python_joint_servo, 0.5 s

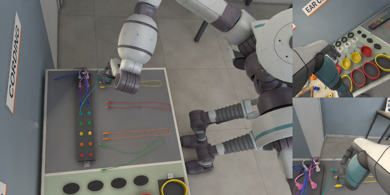R joints 145 30 -122 110 -100 104 12, 731 -197 27, 40 -13 -91, -31 -95 0, 2, tips 24 42 133, 27 74 136, 9 55 92. L joints 4 69 77 133 89 -100 22, 435 518 252, 0 0 -100, -100 0 0, 119, tips 21 14 152, 30 -130 154, 6 -130 154. Torso joints 281. Base. Camera 805 437 1068, -22 -44 -87, -98 11 19
right.servo_j([2.525, 0.525, -2.123, 1.918, -1.751, 1.807, 0.210])
right.gripper.move(0.002)
right.move_thumb(0.024, 0.042, 0.133)
right.move_index(0.027, 0.074, 0.136)
right.move_middle(0.009, 0.055, 0.092)
left.servo_j([0.076, 1.200, 1.335, 2.315, 1.549, -1.743, 0.387])
left.gripper.move(0.119)
left.move_thumb(0.021, 0.014, 0.152)
left.move_index(0.030, -0.130, 0.154)
left.move_middle(0.006, -0.130, 0.154)
torso.move(0.281)
base.move(0.000, 0.000, 0.000)

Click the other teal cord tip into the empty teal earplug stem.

right.servo_j([2.531, 0.555, -2.157, 1.921, -1.899, 1.707, 0.029])
right.move_thumb(0.023, 0.043, 0.133)
right.move_index(0.026, 0.075, 0.136)
right.move_middle(0.009, 0.054, 0.093)
